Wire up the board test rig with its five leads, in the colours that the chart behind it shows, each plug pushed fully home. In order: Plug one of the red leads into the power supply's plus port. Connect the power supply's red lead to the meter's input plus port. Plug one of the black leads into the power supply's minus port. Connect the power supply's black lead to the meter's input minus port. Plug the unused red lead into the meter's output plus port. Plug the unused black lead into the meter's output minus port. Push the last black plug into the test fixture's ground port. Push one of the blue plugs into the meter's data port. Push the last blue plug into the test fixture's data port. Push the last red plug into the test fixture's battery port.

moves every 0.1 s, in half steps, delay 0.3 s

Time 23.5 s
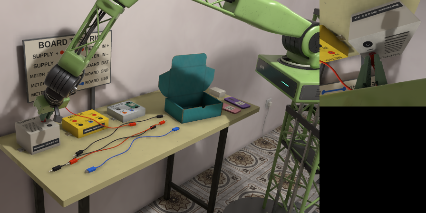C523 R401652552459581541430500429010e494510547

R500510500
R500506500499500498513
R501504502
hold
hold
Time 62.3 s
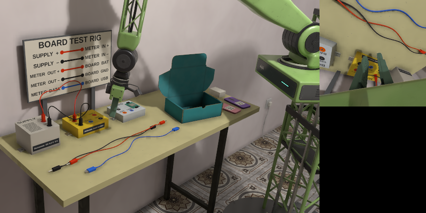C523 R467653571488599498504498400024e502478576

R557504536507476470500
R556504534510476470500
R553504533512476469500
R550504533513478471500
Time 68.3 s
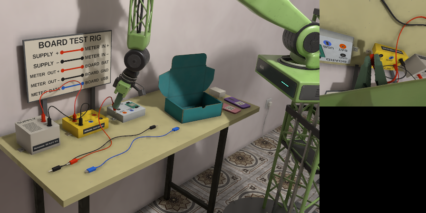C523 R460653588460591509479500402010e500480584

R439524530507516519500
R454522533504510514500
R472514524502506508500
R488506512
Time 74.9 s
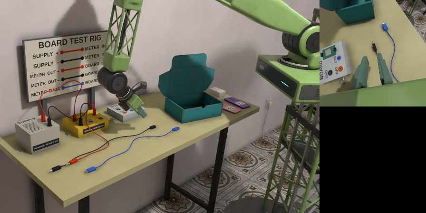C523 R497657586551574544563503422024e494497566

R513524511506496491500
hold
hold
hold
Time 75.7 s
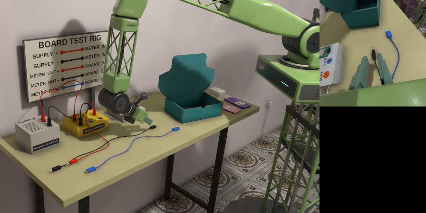C523 R503665589557561556570500429024e490513559

R516522511
R511518510500502500477
R506514506
hold
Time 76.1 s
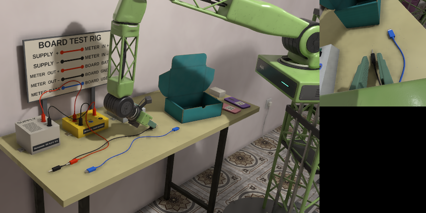C523 R508671594557560556570500429024e488518562

R500502500
hold
hold
hold
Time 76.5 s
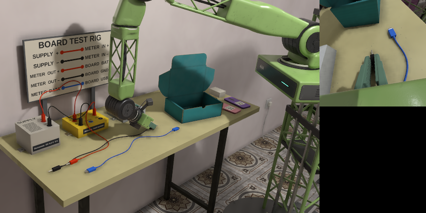C523 R509673595557560555570500428011e487520563

hold
R497474499496502505500
R493450497493506511500
R490442495490514518500
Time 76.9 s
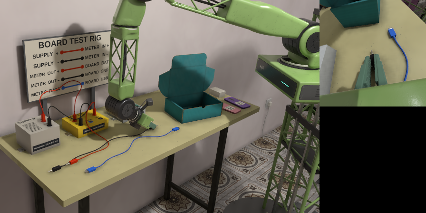C523 R509673595557560555569500428010e487520563

R486454492485522521500
R483464492482524525500
R482472490482524525500
R478480490485524526500
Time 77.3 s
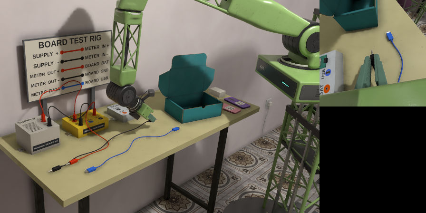C523 R507664594554569547564502423010e490508566

R476486491485524526500
R475488490485524525500
R474488488486524527500
R471492487486524527500
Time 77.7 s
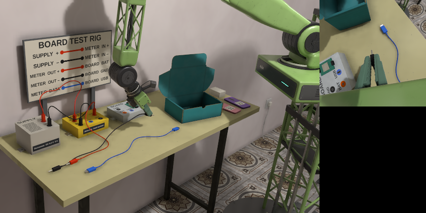C523 R502658592547584529548503412010e494493575

R469492488487524529500
R465496489490524530500
R463496485492522529500
R461496486492522529500
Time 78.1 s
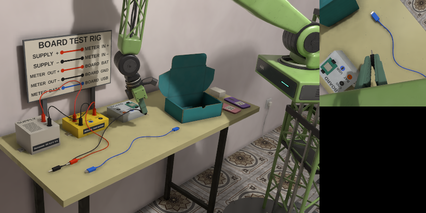C523 R496656589532594512531502405010e498484582

R459498487493524530500
R458500486495524531500
R456498485497522530500
R453496484498520532500
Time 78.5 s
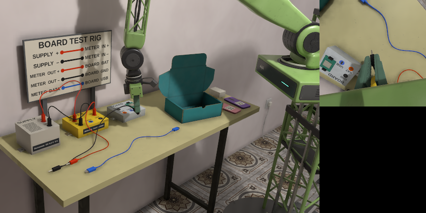C523 R487655586509600501511500401010e501478586

R454496486499520533500
R454496486502520534500
R451496485504520533500
R449494486505520532500
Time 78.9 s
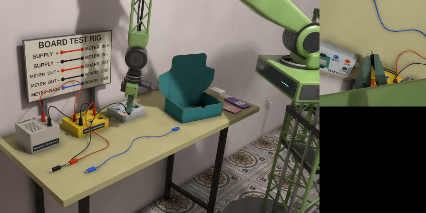C523 R477655583486599500494499400010e501477584

R449492486506518534500
R447494490509518534500
R444498497508518533500
R442510512508516528500
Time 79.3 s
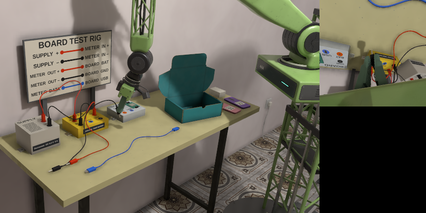C523 R466653579462592507480500402010e501479576

R443522530507516524500
R454524535505514516500
R467518530504508510500
R483508518
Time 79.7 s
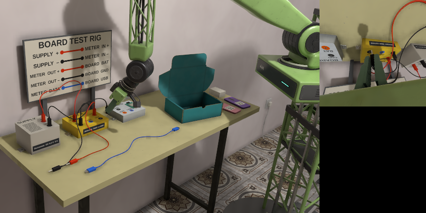C523 R454655582446582519467500406010e497488572

hold
hold
hold
R500504500
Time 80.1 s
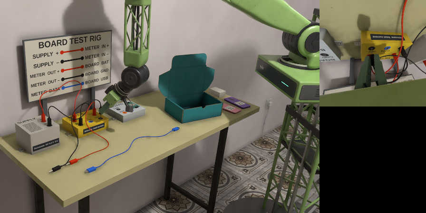C523 R449657586443579522464500407010e495492574

R501506497499500503500
R501506497
R500506500
R500506500
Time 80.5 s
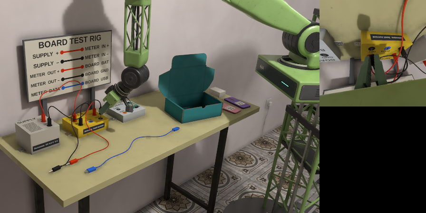C523 R449658586443579522464500407010e495492574

R500508500
hold
hold
hold
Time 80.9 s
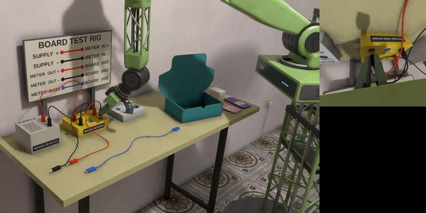C523 R449659586442578522464499407010e494494574

R500508500
R500514500
R500516500
R502514499
R502516499
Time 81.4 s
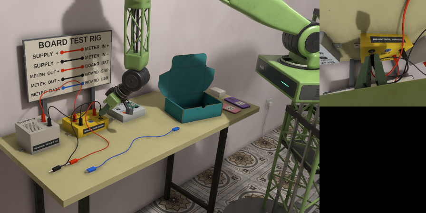C523 R449660586442578522464499407010e493496573

R500520500
R500520500
R502518499
hold
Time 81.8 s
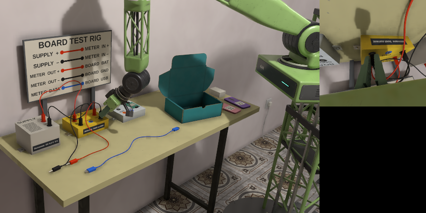C523 R449662586441578522464499407010e493497573

hold
R503512501
R502506499498500497513
hold
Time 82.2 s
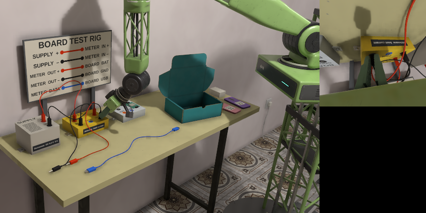C523 R449662586441577523464499407010e492498573

R500502500
hold
hold
hold
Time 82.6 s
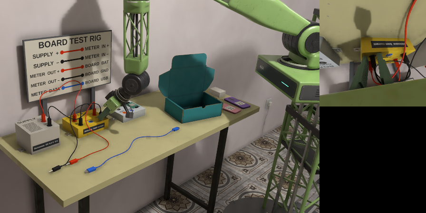C523 R449663586442578522464499407024e492498573

R513482494501500497500
R529462487500500496500
R548450475498506492500
R556454466495512489500
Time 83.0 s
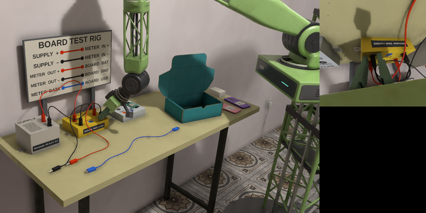C523 R449663586442579522464499407024e492498573

R543468455490520487500
R526486454486528485500
R506498459484530486500
R494502464481530488500
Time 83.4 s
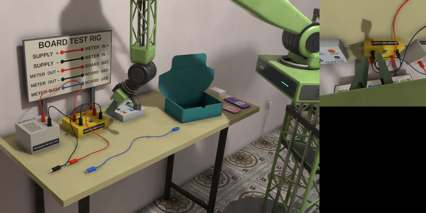C523 R460653580449583523458499409024e499486568

R489502467480530491500
R486504466479530492500
R484506463479530492500
R483506464477528493500
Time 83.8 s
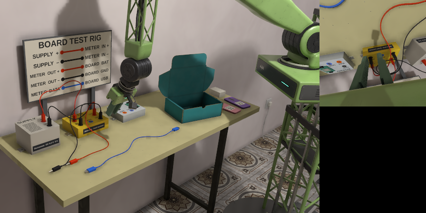C523 R460652571462590522438493422024e503481562

R483504464477526493500
R484504463474526492500
R484504463474526492500
R483504464475526494500
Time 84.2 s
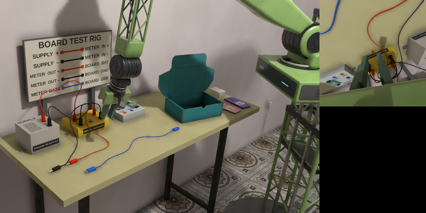C523 R457653563471595514422485439024e503481561

R482502462474526495500
R479502461472524496500
R480502463473524493500
R480502460473524493500
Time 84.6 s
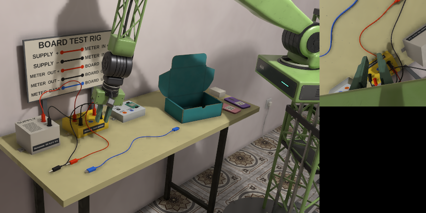C523 R453654553478598499410479462024e502482563

R480502460472524496500
R480502460472524496500
R480500460470524497500
R480500460470524497500
